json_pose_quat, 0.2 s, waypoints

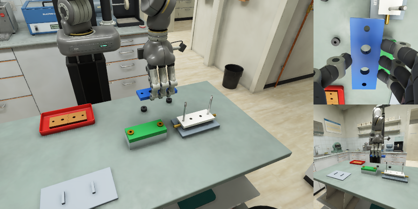R 568 213 170, 2 -1 -100, 100 1 2, 45, tips 0 -35 175, 30 32 178, 0 33 178, -30 33 178. Base. Camera 1121 -7 545, -74 30 -60, 36 93 2
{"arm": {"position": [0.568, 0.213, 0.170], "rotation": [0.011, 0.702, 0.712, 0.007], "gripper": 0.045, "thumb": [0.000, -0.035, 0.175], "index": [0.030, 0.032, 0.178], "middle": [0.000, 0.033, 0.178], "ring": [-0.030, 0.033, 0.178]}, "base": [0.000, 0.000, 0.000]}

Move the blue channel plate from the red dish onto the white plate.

{"arm": {"position": [0.588, 0.262, 0.174], "rotation": [0.010, 0.699, 0.714, 0.013], "gripper": 0.030, "thumb": [0.000, -0.021, 0.171], "index": [0.030, 0.023, 0.176], "middle": [0.000, 0.026, 0.176], "ring": [-0.030, 0.024, 0.176]}}
